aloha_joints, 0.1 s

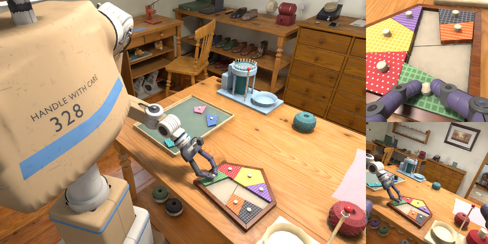R joints 23 57 -13 87 -72 51 98, 371 -261 336, 14 99 -7, 95 -11 28, 126, tips 0 -74 146, 0 74 147. L joints -27 6 1 107 -16 -26 93, 344 235 34, 75 -22 -62, -29 -96 0, 9, tips 0 12 146, 0 -14 147. Torso joints 617. Base. Camera 449 -389 724, -26 77 -59, 95 30 -3
[-0.479, 0.105, 0.010, 1.864, -0.285, -0.461, 1.620, 0.07, 0.000, 0.012, 0.146, 0.000, -0.014, 0.147, 0.394, 0.989, -0.226, 1.512, -1.257, 0.885, 1.711, 1.00, 0.000, -0.074, 0.146, 0.000, 0.074, 0.147, 0.617, 0.000, 0.000, 0.000]

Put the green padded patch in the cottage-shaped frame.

[-0.480, 0.105, 0.010, 1.865, -0.285, -0.462, 1.620, 0.07, 0.000, 0.012, 0.146, 0.000, -0.015, 0.147, 0.393, 0.989, -0.225, 1.512, -1.257, 0.884, 1.712, 1.00, 0.000, -0.074, 0.146, 0.000, 0.074, 0.147, 0.617, 0.000, 0.000, 0.000]
